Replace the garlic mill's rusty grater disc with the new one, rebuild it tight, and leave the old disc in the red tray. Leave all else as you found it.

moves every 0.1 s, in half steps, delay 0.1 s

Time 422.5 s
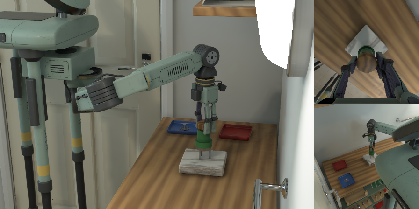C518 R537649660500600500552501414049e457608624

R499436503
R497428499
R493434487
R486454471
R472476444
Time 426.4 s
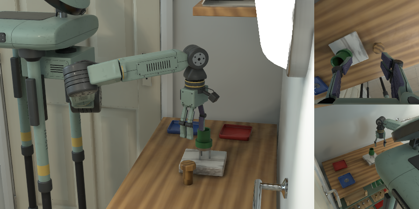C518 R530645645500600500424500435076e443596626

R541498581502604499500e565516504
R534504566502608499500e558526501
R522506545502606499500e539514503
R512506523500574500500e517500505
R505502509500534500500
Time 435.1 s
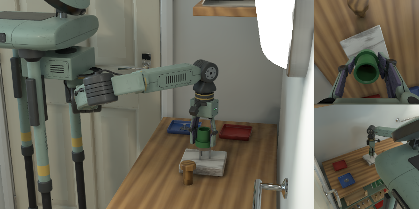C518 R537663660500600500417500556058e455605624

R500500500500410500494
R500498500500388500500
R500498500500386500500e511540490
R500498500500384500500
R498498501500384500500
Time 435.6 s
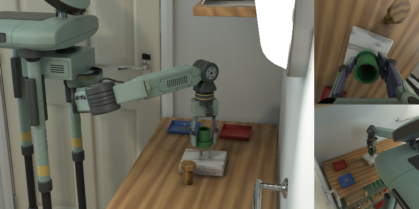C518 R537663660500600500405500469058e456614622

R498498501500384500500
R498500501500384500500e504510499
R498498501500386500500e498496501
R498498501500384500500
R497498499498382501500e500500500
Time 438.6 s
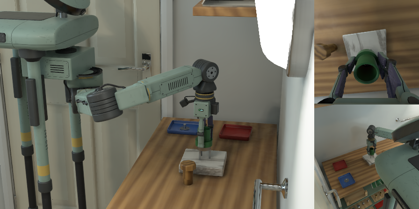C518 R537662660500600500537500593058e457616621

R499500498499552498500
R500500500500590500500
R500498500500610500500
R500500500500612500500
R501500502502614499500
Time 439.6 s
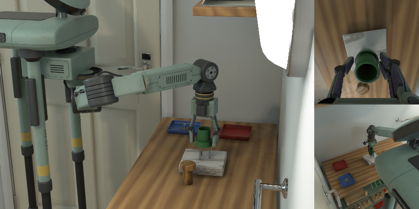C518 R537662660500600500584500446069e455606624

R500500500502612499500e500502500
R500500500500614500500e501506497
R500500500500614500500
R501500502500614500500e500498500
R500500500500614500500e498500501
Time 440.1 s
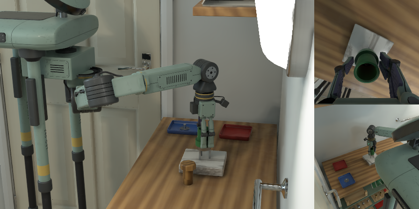C518 R537662660500600500498500400069e455606624

R500500500500612500500e498500501
R499500498500614500500e499504498
R500500500500612500500
R500500500500612500500e501506497
R500500500500612500500e502504499
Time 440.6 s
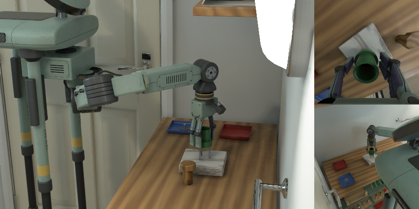C518 R537662660500600500414500448069e455606624

R500500500500612500500e501508497
R500500500500614500500e500502500
R501500502500612500500
R502500499500608500485
R500498500500574500500
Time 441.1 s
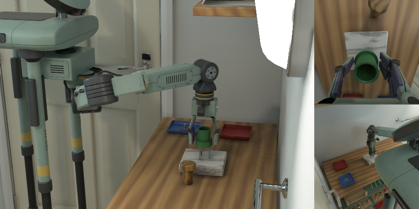C518 R537662660500600500410500544068e454604625

R499500498500534500500
R500500500500510500500
R498500501500494500500
R498500501500454500500e503522490
R498500501500412500495
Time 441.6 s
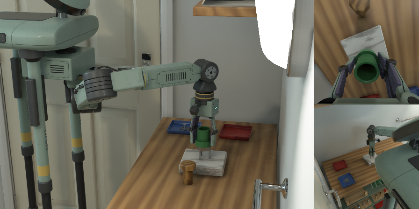C518 R537662660500600500412500547058e454603625

R498500501500388500500
R498500501500384500500
R498500501500384500500
R498500501500382500500
R498500501500382500500
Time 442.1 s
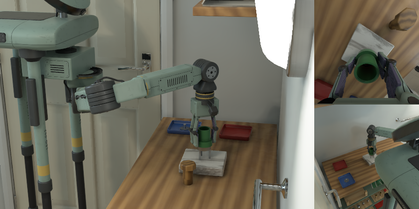C518 R538662660500600500412500452058e456612622

R497500499500380500500e510540492
R497500499500380500500e503516497
R497500499500382500500e497500499
R497500499500382500500
R497500499500384500500e500502500
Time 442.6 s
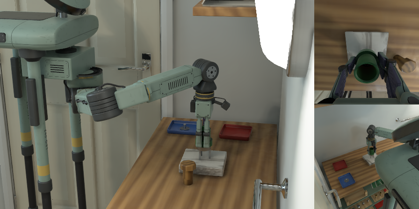C518 R537662660500600500497500400058e457616621

R497500499500382500500e498496501
R497500499498382501500
R497500499498384501500e500500500
R497500499498384501500e498496501
R499500498500382500500
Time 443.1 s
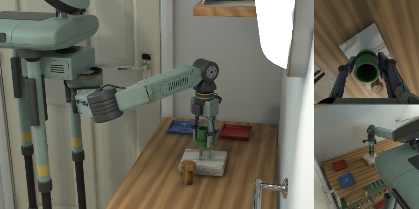C518 R537662660500600500584500446058e457616621

R499500498500382500500e497500499
R499500498500382500500e496490501
R499500498497382499500
R499500498499384498500e497502499
R499500498500382500500e496496499
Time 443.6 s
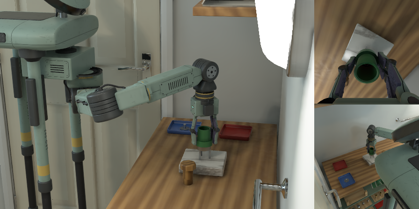C518 R537662660500600500589500546058e457617621

R499500498500386500500
R499500498500392500500e499508498
R499500498500432500500
R500500500500472500500
hold
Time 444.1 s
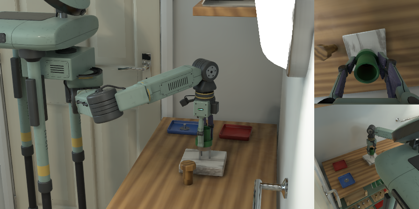C518 R537662660500600500536500593058e458617621

hold
R499500498500506500511
R499500498500516500500
R500500500500552500500
R500500500500590500500e491468505
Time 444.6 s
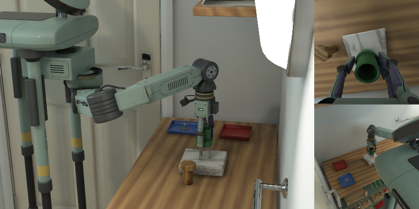C518 R537662660500600500550500587069e457616621

R500500500500610500500
R500500500500614500500
R501500502502614499500
R500500500500614500500
R500500500500616500500e496482506
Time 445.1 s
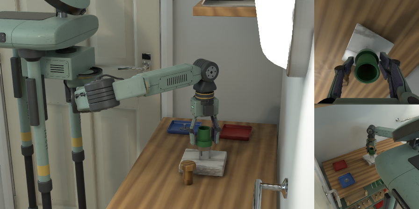C518 R537662660500600500600500504069e455607623

R500500500500612500500e496496501
R500500500501614497500e496496501
R500498500499614498500e499504498
R498500501500616500500
R500502500502614499500e501508497
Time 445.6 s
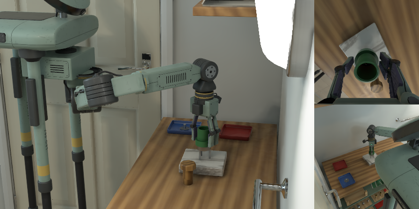C518 R537662660500600500557500418069e455606624

R500500500500614500500e500500500
R500500500500614500500e501496502
R500500500500616500500e500500500
R500500500502614499500
R500500500500616500500e501506497
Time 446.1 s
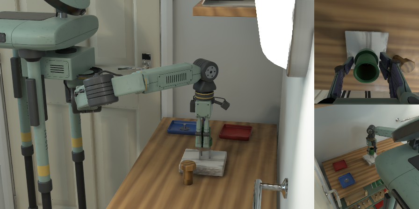C518 R537662660500600500460500408069e454606624

R500500500500614500500e502502499
R501500502500614500500e501506497
R500500500500612500500e500500500
R500500500500612500500e498498501
R500500500500612500500e499504498
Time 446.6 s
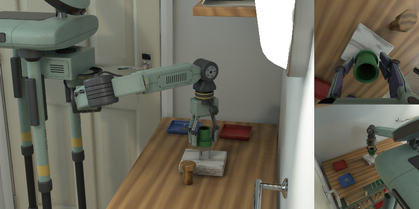C518 R537662660500600500401500486069e455606624

R500500500500612500500
R500500500500606500485e496482506
R499500498500572500500
R500500500500536500500
hold
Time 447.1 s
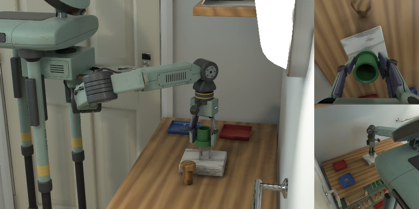C518 R537662660500600500417500556058e454603625

R498500501500494500500
R500500500500454500500
R500500500500412500494
R498500501500388500500
R498498501500384500500
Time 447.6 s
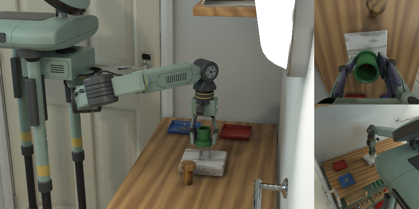C518 R537662660500600500400500510058e455608623

R498498501500384500500
R498498501500386500500
R498498501500382500500e513536493
R498498501500382500500
R497498499498382501500e504508499
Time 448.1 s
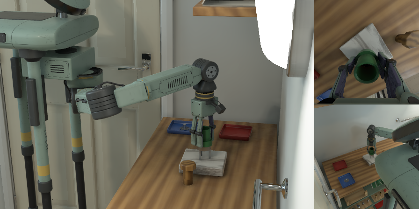C518 R538662660500600500440500420058e457616621

R497498499498384501500e500498500
R497498499498384501500e500500500
R497498499498382501500e499490503
R497498499498384501500
R497496499498382501500e500500500
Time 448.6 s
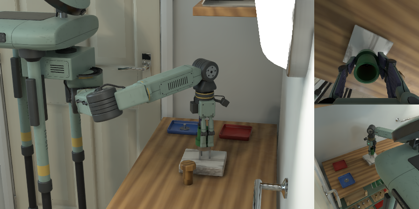C518 R538662660500600501538501408058e457616621

R497496499498384501500e499492503
R497496499498386501500
R497496499497384499500e502504499
R499496498497386499500e496490501
R499496498497386499500
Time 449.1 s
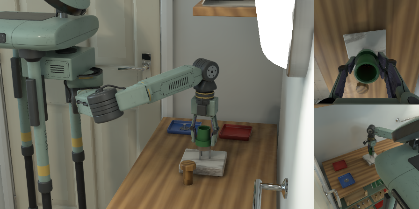C518 R537662660499600500599501486058e458616621

R499496498499386498500e499506498
R499496498499384498500e494490500
R499496498500382500500
R499496498499386498500e496492501
R499494498500390500500e496492501
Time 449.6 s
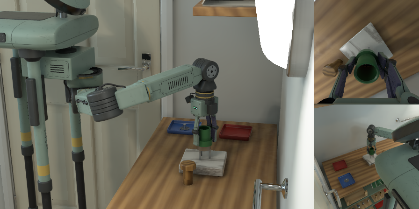C518 R537661660500600500564500577058e457616621

R499496498500428500500
hold
R500500500500496500500
hold
R500496500
R500476500
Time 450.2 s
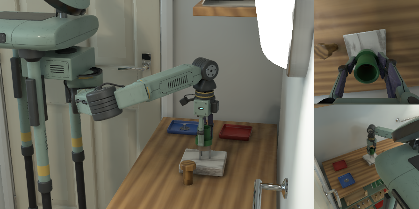C518 R537661660500600500536500593058e457615621

R496456501
R483450500
R463458498
R430474493
R402492494
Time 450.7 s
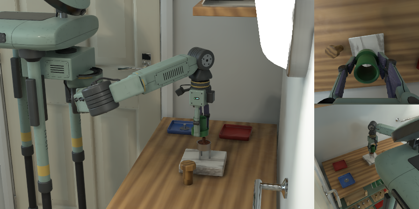C518 R530651659500600500536500593058e451611621

R391516492e396508482
R391536492e385494492
R408564492e397504496
R430586495e423530493
R454606497e452552490
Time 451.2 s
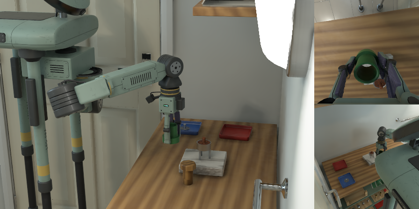C518 R505663658500600500536500593058e425614618

R476606498e475554490
R490586501e491540493
R496564501
R500536500
R500516500
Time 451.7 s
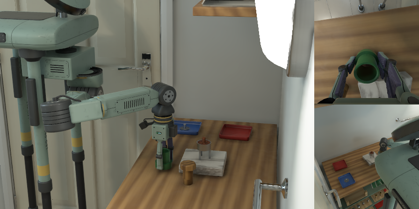C518 R502683658500600500536500593058e422624616

R500506500
hold
hold
R500500500
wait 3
R500500500500500500510
hold
hold
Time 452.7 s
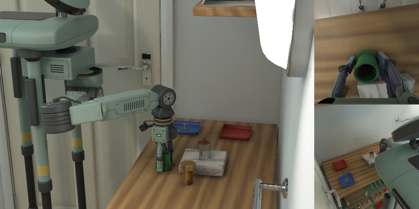C518 R502683658500600500536500593061e422624616

hold
hold
hold
R500480500
R500456500
R500430500
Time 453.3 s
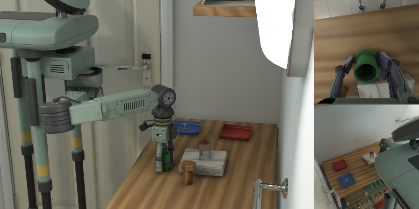C518 R502681658500600500536500593068e422622617

R502414499500500500460
R511406500
R524410502
R548424504
R574440505
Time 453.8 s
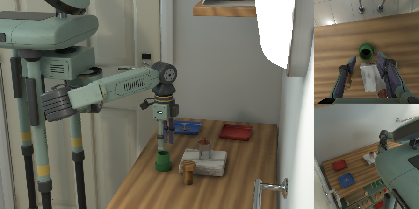C518 R506659658501600500536500593048e427611619

R592464508
R602478506
R600490507e591482518
R589500506
R570506505
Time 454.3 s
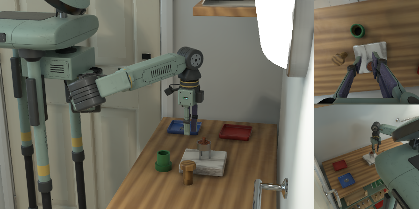C518 R529651659499600500536500593028e451606623

R546508503
R522504501
R509502501
hold
hold
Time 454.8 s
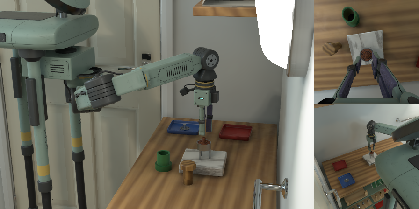C518 R537652660500600500536500593028e456606624

R499516498
R500532500
R500538500
R500532500
R500518500
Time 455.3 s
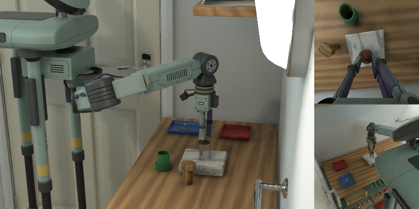C518 R537658660500600500536500593028e456610623

hold
R500500500
R500500500500500500472
hold
hold
hold
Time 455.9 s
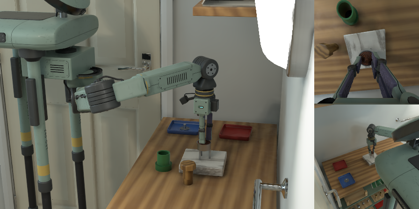C518 R537660660500600500536500593021e456610622

hold
hold
hold
hold
hold
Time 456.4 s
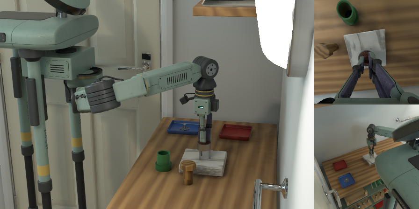C518 R537660660500600500536500593009e456610622

hold
R500490500
R501482502
R507476514
R518476532
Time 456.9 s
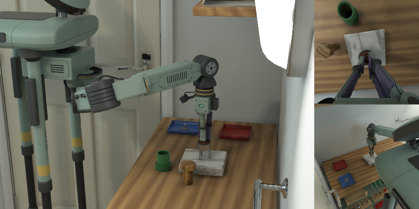C518 R537657660500600500536500593009e457609623

R532482559
R543490578
R550496593
R553498596
R554500598
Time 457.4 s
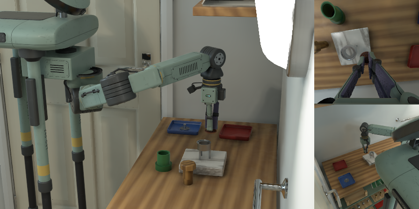C518 R547654678499600500536501593009e474605632

R553500596e575488556
R554500598
R554498598
R551500596
R551500596
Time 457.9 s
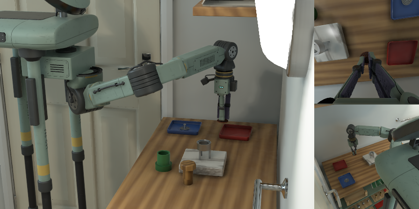C518 R561654703499600500537501593009e494604649

R553502596
R552508594
R550524588
R546540581
R536560566
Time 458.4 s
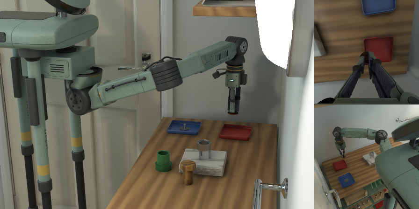C518 R575657727499600499536501593009e509607670

R524572544
R514566521
R506548506
R502526499
hold
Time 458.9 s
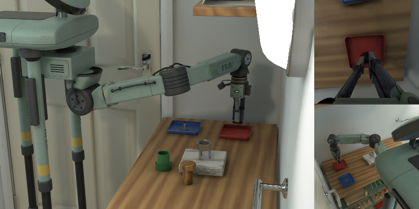C518 R579672735500600500536500593009e513614674

hold
hold
R500514500
R500528500
R500540500
R500540500
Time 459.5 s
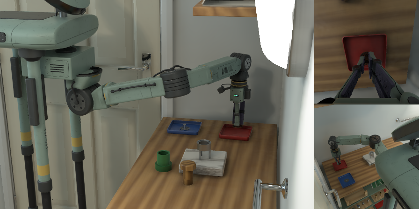C518 R579676735500600500536500593009e514617673

R500528500
R500514500
hold
hold
R500500500
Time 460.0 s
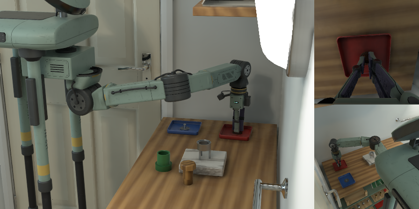C518 R579681735500600500536500593009e514618673

hold
R500500500500500500519
hold
hold
hold
hold
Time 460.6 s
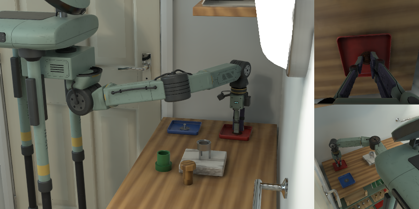C518 R579681735500600500536500593027e514619673

hold
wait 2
R500480500
R498458501
R487440505
R473438508
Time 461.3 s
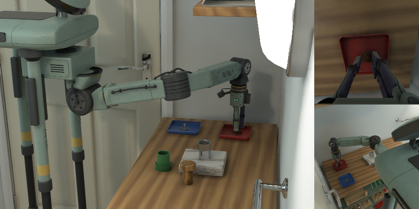C518 R579676735500600500536500593028e513615673

R446448515
R421464522e475464473
R405484525e474468469
R399496527
R396500531e486500473
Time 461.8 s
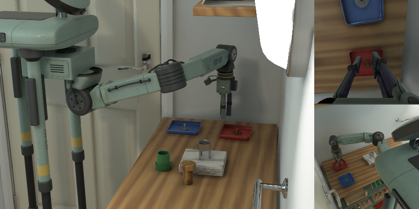C518 R561666740501600500536500593028e507607666

R392502532e491512476
R397502528e493510481
R397504528e494500489
R409516526e496498495
R429530521e499500498
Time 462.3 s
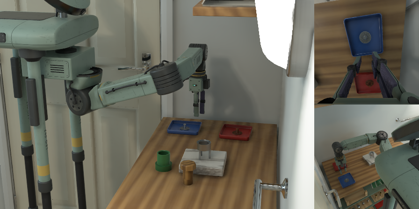C518 R535666748501600500536500593028e505607662

R456538514
R477536508
R494522502
hold
hold
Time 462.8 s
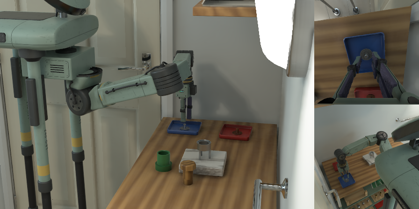C518 R527674750500600500536500593028e506609663

hold
R500516500
R499532498
R499538498
R499532498
